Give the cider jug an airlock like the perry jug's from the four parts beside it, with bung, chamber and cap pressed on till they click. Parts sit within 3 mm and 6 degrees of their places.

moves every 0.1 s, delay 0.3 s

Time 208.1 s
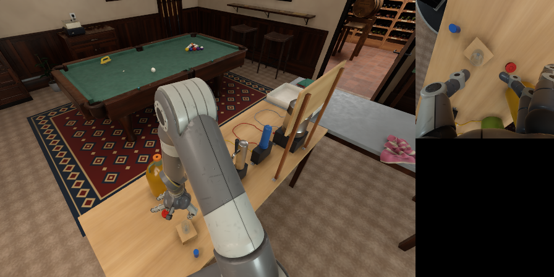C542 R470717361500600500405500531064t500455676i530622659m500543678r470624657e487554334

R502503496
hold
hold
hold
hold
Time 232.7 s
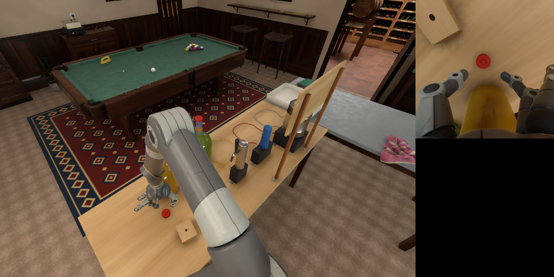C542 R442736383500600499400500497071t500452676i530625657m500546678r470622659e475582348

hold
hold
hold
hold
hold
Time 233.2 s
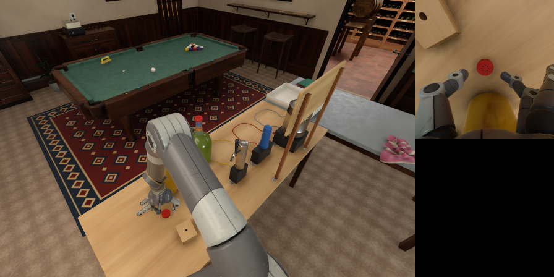C542 R443741382500600500400500497071t500452676i530625657m500546678r470622659e474584349

R500508500t500501500m500499500r500502498
R499516501t500504500i500498502m500493499r500501499
R499519501t500503500i500501500m500497500r500503497
R499517500t500503500i500499501m500496500r500503497
R500513499t500508499i500496503m500490499r500500499
R500508500t500502500i500499500m500497500r500504497
R501504500t500506500i500500499m500491499r500502498
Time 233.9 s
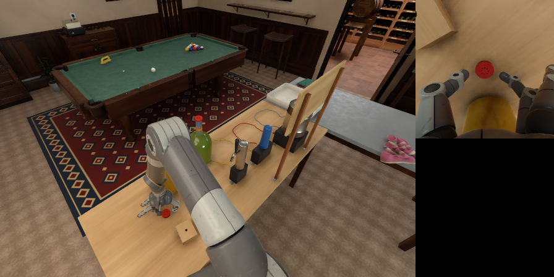C542 R442747382500600500400500497065t500454676i530625657m500542678r470621660e472590351

Rt500499501i500506494m500504501r500508493
R500500500m500505501r500505496
hold
Rt500504500m500496500
Rt500511500m500490500
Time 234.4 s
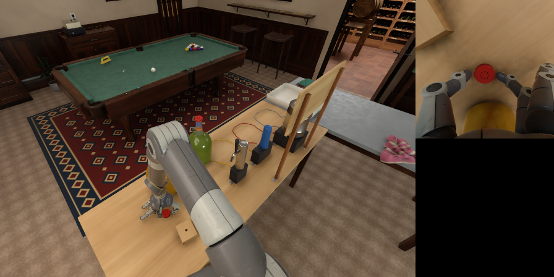C542 R442751383500600500400500497054t500459676i530618663m500536677r470622660e472592351

Rt500503499i500505496m500496499r500499501
Rt500506499i500501499m500493499r500495505
R500500500t500506499i500497502m500493499r500493506
R500493500i500494505m500493499r500492507
R500484500i500495504r500492506
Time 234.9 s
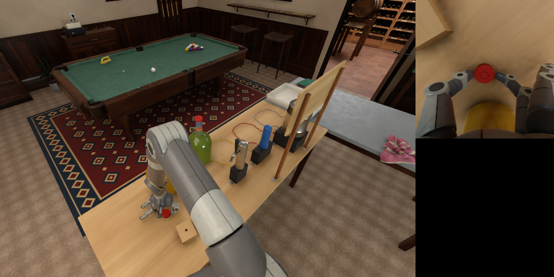C542 R442750383500600500400500497046t500463676i530620661m500533678r470624657e471592351

R500476501t500505499i500498501m500493498r500492506
R500471502i500499501m500493499
R500462503r500494504
R499454505i500497502
R499450507i500498501
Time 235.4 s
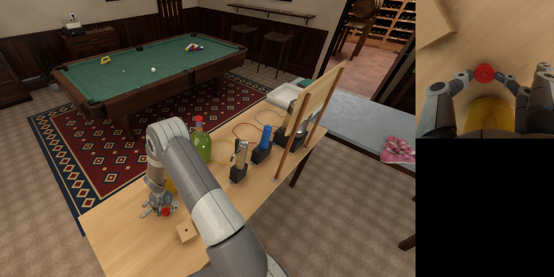C542 R442743383500600500400500497043t500465676i530612668m500531677r470613667e474584349

R499449508r500497502
R498449509i500498501m500493498r500497502
R498449510i500496502
R498449511
R497449512i500495503
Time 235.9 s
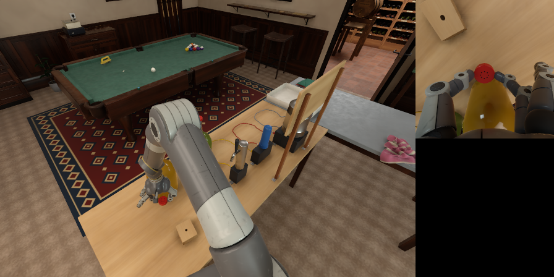C542 R442716386500600500400500496043t500465676i530609669m500531678r470607670e482565342

R497450513i500495502
R497451514
R497450516
R496451518i500498501
R495453521
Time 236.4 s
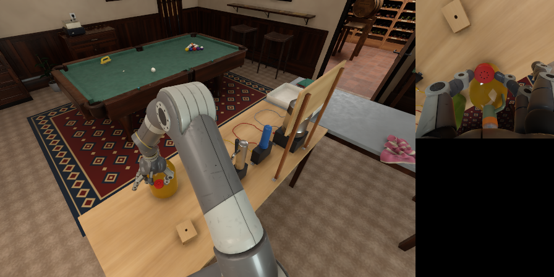C542 R440688393500600500400500496043t500465676i530602673m500531678r470605672e489553334

R495454524
R495458528
R494463533
R492475538
R491487540
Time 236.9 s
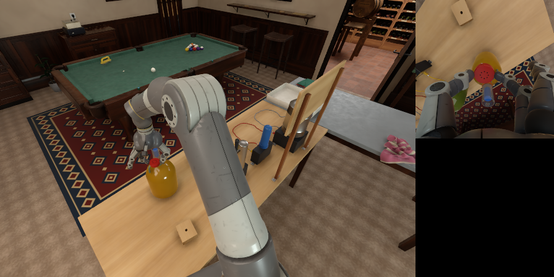C542 R438661404500600500400500496043t500465676i530600674m500531678r470605672e492550333

R493499533
R496506524
R498506514
R499503507
R499501503
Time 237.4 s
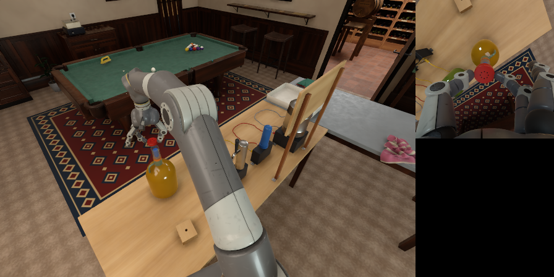C542 R435652422500600499400500497043t500465676i530600674m500531678r470605672e487563343

R500501501
hold
hold
hold
hold
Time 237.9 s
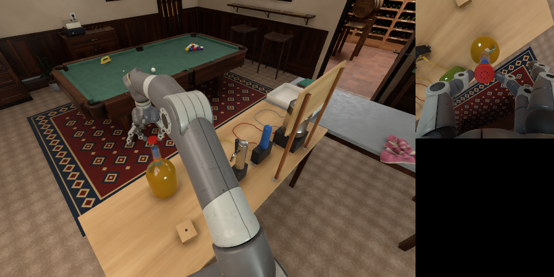C542 R434654425500600500400500497043t500465676i530600674m500531678r470605672e487565344

hold
R500508500
R499517500
R499522500
R499521500
R500516499
R501511500
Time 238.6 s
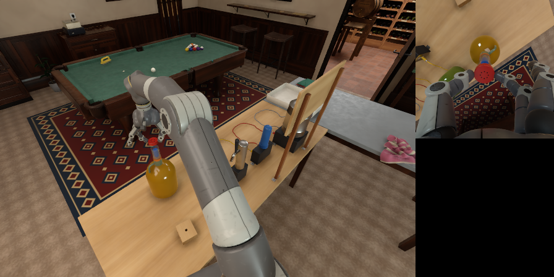C542 R434658425500600500400500497043t500465676i530600674m500531678r470605672e486566345

R501509500
R500509500
R500508500
R500506500
R500504500
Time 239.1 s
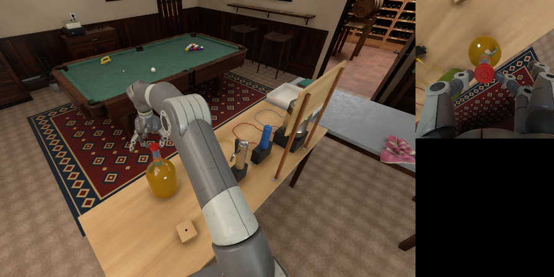C542 R434666425500600500400500497043t500465676i530600674m500531678r470605672e486569347

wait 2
Rt500509498i500503499m500486496r500501499
R500504500t500516496m500476493
R500506500t500520494i500499500m500471490r500499500
R500507500i500496502r500496502
R501508499i500495502r500494503
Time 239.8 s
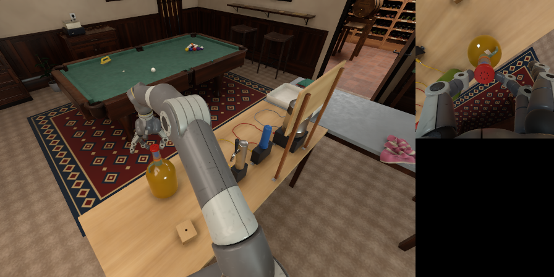C542 R433668426500600500400500497042t500465675i530601673m500531677r470605671e485569347

R500509499t500519495i500496502r500494503
R500509500i500496502r500494503
R500510500
Rm500472491r500496502
hold
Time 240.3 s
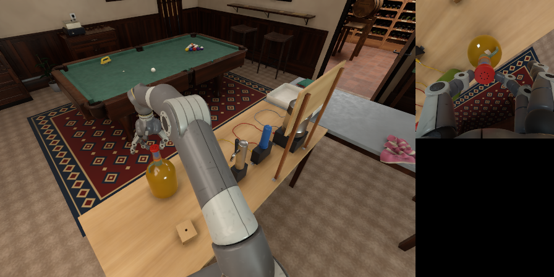C542 R433668426500600500400500497041t500466675i530597675m500530677r470600674e485569347

hold
R500508499t500515496i500499500m500479494r500498501
R500506499t500511498m500484496
R500504500t500509498m500487497
R500502500t500507499m500489498
R500501500t500507499m500491499
R500499500t500506499m500492499
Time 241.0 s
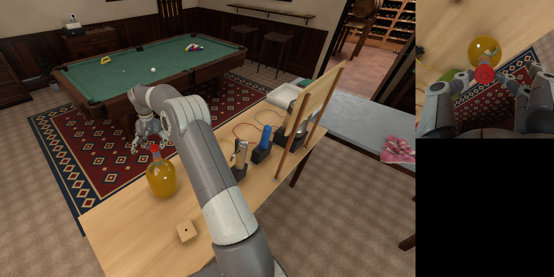C542 R433668426500600500400500497041t500466675i530594676m500530677r470595677e485569347

R500498500t500505499i500501500m500493499r500500499
R500497500i500502499r500502499
Ri500504499r500504498
Rt500504499i500505498m500494498r500505498
Ri500505498r500505498
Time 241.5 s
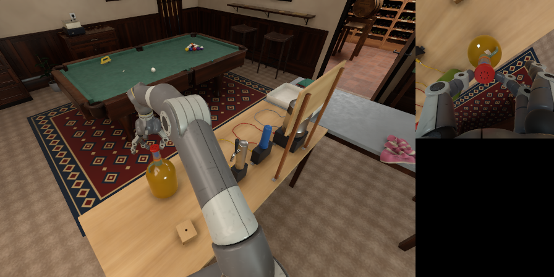C542 R434668425500600500400500497043t500465676i530594676m500531678r470594677e486569347

Ri500504498m500494499r500504498
Ri500504498r500504498
hold
Rt500503500m500496499
Rt500501500i500499500m500499500r500499500
Rt500499500i500498501m500501500r500498501
Rt500498500m500502500
Rt500497500m500503500
Rt500495500m500505500
Rt500496500i500512493m500505500r500512493
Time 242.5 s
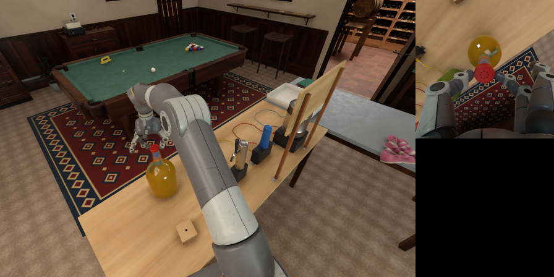C542 R434667425500600500400500497045t500464676i530601673m500533678r470601673e486569347

Ri500516490m500504500r500516490
Ri500516489r500516489
Ri500514490r500514489
R500499499i500510492m500501500r500510492
R500493499
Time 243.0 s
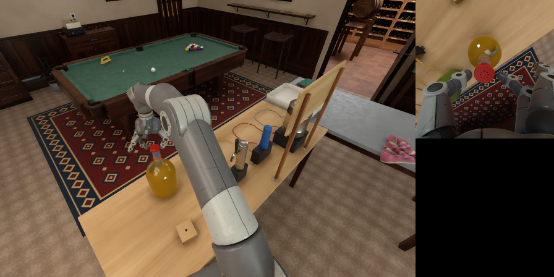C542 R434667425500600500400500497055t500459676i530614666m500538678r470614666e486569347

R500486500i500503497r500504497
R500479501
R501473500i500501499
R500469499
R500468500
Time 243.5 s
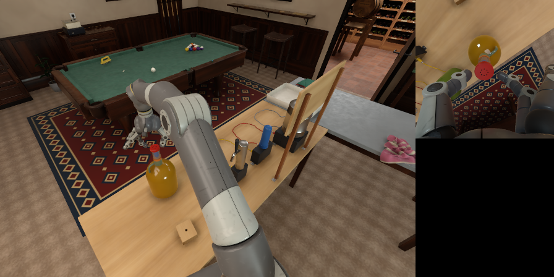C542 R434662425500600500400500497056t500459676i530624658m500539678r470625657e486567346

R500473500
R500481500
R500488500
R500493500
R500497500
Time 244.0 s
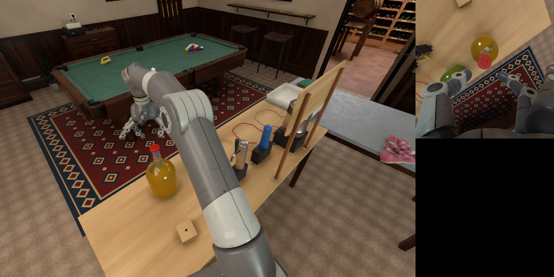C542 R434647425500600500400500497056t500459676i530625657m500539678r470625657e487563343

hold
hold
hold
hold
hold
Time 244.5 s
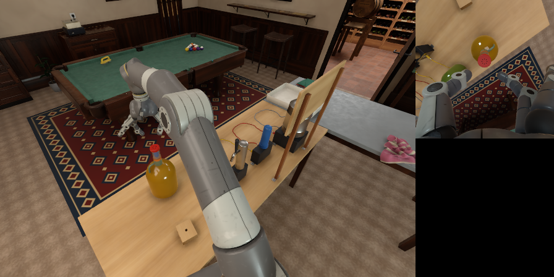C542 R434645425500600500400500497056t500459676i530625657m500539678r470625657e487563343

hold
hold
hold
hold
hold
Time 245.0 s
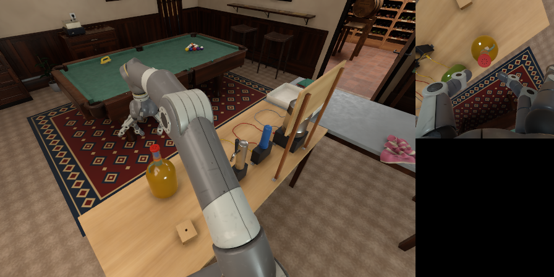C542 R434645425500600500400500497056t500459676i530625657m500539678r470625657e487563343

done
